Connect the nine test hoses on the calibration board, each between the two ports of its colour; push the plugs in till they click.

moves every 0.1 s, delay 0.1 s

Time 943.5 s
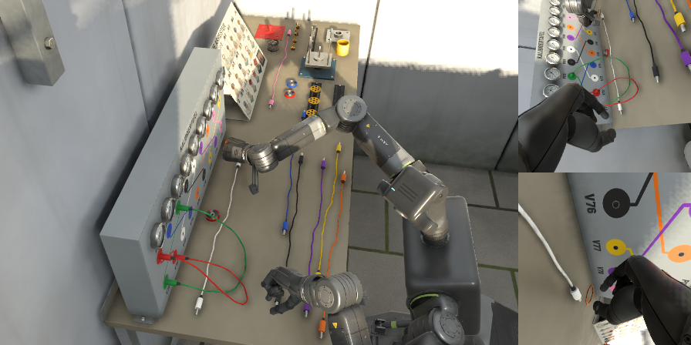C545 R480785552510564576402495517008t515530624i515564625m506544574r490540566l478539560e568741550 L505755396444582485525500403009t515470625i515436625m506457574r490460566l479461559e556757319

R501520501500501500500
R502525501
R502525501
R502520500
R501513500e497505499
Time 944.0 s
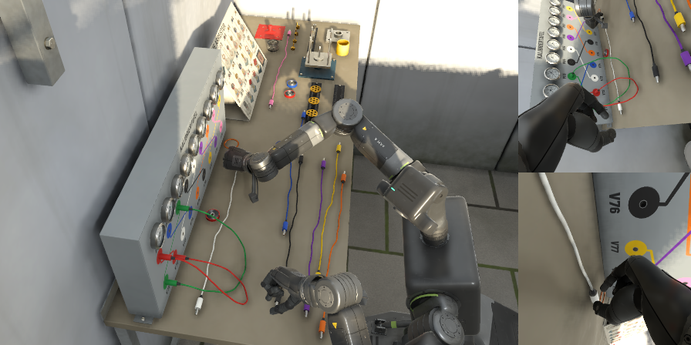C545 R480795552510564576402495518008t515530624i515564625m506544574r490540566l478539560e566745551 L505755396444582485525500403009t515470625i515436625m506457574r490460566l479461559e556757319

R501507500e498501498
hold
hold
hold
Rt503499500
hold
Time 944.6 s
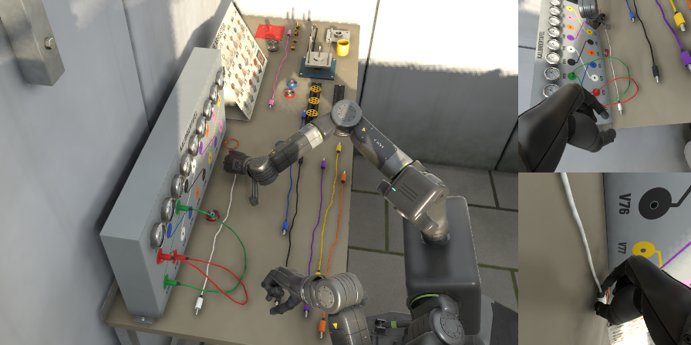C545 R480798552510564576402495518008t513530624i515563625m506544574r490540566l478539560e565746550 L505755396444582485525500403009t515470625i515436625m506457574r490460566l479461559e556757319

Rt502504500i500496500
R501499501
Ri500495500
Rt502505500i501495500
Rt502501500i500498500
Rt502506499i501494498m500500499l501500499
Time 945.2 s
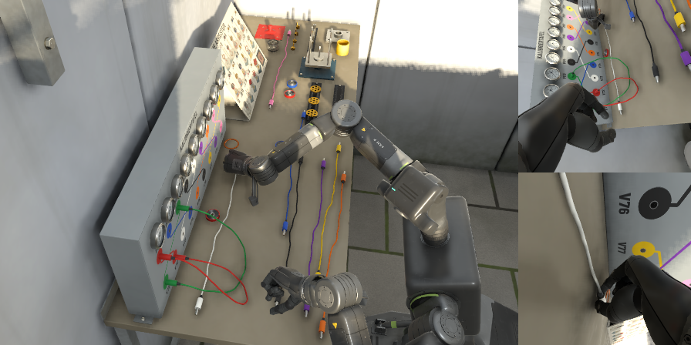C545 R480797552510564576402495518004t513533625i516560626m506544574r490540566l478539560e565746550 L505755396444582485525500403009t515470625i515436625m506457574r490460566l479461559e556757319

Rt503511496i502488495m500500497r500500497l501500498
Rt503516495i503485494l501500497
Rm500500497r500500497
R501499501t503519493i503483493m500500497r500500497l501500497
R502496502t504526489i504475489m500500497r500500497
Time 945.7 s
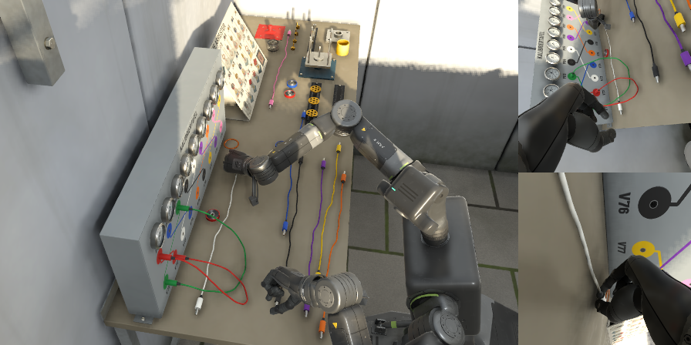C545 R480797552510564576402495518002t514534624i516558625m507544571r490540563l479539557e565746550 L505755396444582485525500403009t515470625i515436625m506457574r490460566l479461559e556757319

R502492504t504527488i504474488m500500497r500500497l501501498
R504486509t503520493i503481492m500500497r500500497l500500498
R505483513t503511497i501488496m500500497l500500498
R506486514m500500497r500501497l500500498
R505491512i501488496m500500497
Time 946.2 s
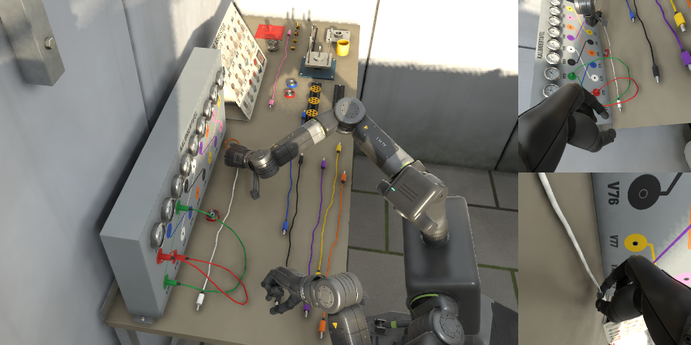C545 R482793556510564576402495518002t513534624i517559625m507544566r490540559l479539553e568745552 L505755396444582485525500403009t515470625i515436625m506457574r490460566l479461559e556757319

R504496507l500501499 L501499500
R502498503
Rt503513496m500501499r499501499l500501499
hold
hold
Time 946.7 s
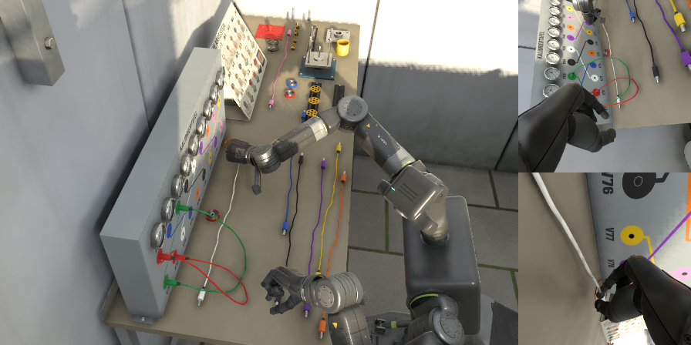C545 R483791558510564576402495518002t514534624i516558625m507545563r490541557l479540551e570744554 L505755396444582485525500403009t515470625i515436625m506457574r490460566l479461559e556757319

Rr500502499l500501500 B500496500
B500486500
B500470500
B500456501
B500445501
